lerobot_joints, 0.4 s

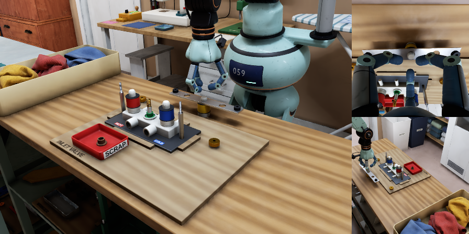R joints -10 25 116 -3 31 -49, 408 78 81, -1 0 -100, 47 89 -1, 28, tips 0 -25 132, 18 10 132, -18 10 132. Torso joints 270. Base. Camera 1068 603 436, -64 -62 -46, -68 73 -4
{"j1.pos": -10.4, "j2.pos": 24.6, "j3.pos": 116.4, "j4.pos": -3.2, "j5.pos": 31.4, "j6.pos": -49.2, "grip.pos": 20, "thumb_x.pos": 0.0, "thumb_y.pos": -24.9, "thumb_z.pos": 132.4, "index_x.pos": 17.8, "index_y.pos": 10.0, "index_z.pos": 132.5, "middle_x.pos": -17.8, "middle_y.pos": 10.1, "middle_z.pos": 132.5, "t1.pos": 269.7, "forward.pos": 0.0, "left.pos": 0.0, "turn_left.pos": 0.0}

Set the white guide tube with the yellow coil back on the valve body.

{"j1.pos": -10.5, "j2.pos": 25.3, "j3.pos": 116.6, "j4.pos": -3.2, "j5.pos": 30.6, "j6.pos": -49.1, "grip.pos": 16, "thumb_x.pos": 0.0, "thumb_y.pos": -19.8, "thumb_z.pos": 132.5, "index_x.pos": 17.7, "index_y.pos": 10.5, "index_z.pos": 132.0, "middle_x.pos": -17.7, "middle_y.pos": 9.5, "middle_z.pos": 132.1, "t1.pos": 269.7, "forward.pos": 0.0, "left.pos": 0.0, "turn_left.pos": 0.0}
